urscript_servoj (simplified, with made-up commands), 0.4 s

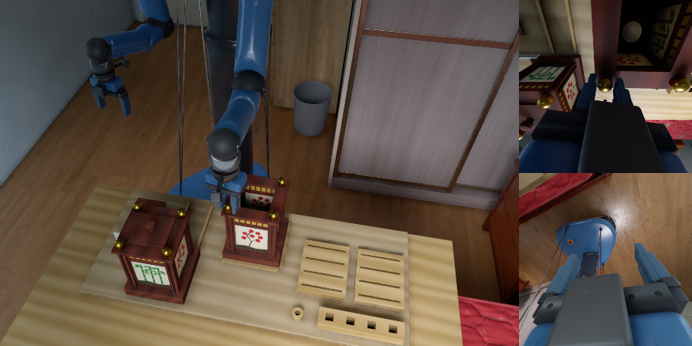R joints 2 -19 128 0 -109 -3, 310 -225 972, 0 0 -100, 0 -100 0, 94. L joints 14 25 83 0 -108 167, 563 336 1005, 0 0 -100, -2 100 0, 31. Torso joints 816. Base. Camera 1237 724 1940, -63 -28 -72, -40 92 0
right: servoj([0.0413, -0.3304, 2.2406, -0.0009, -1.9050, -0.0439])
right: rq_move(0)
left: servoj([0.2453, 0.4290, 1.4559, 0.0039, -1.8878, 2.9174])
left: rq_move(171)
set_torso([0.816])
set_base([0.000, 0.000, 0.0000])

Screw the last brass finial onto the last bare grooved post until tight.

left: servoj([0.2444, 0.4289, 1.4564, 0.0030, -1.8867, 2.9605])
left: rq_move(255)
set_base([0.000, 0.000, -0.0003])
